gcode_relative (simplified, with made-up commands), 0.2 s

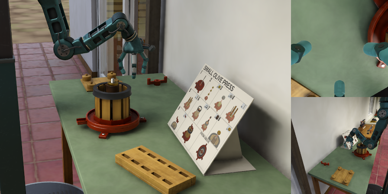R 438 -97 173, -1 -2 -100, -96 -27 1, 84, tips 0 -56 153, 43 25 153, -40 23 153. Base. Camera -128 -1801 723, 32 88 -35, 94 -34 3

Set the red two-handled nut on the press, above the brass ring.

G91 G1 X16.8 Y40.8 Z-14.2 A0.2 B0.2 C3.1 S65.6
M100 (thumb) 0.0 4.9 0.0
M100 (index) -5.3 -3.1 0.0
M100 (middle) 6.8 -3.3 0.0
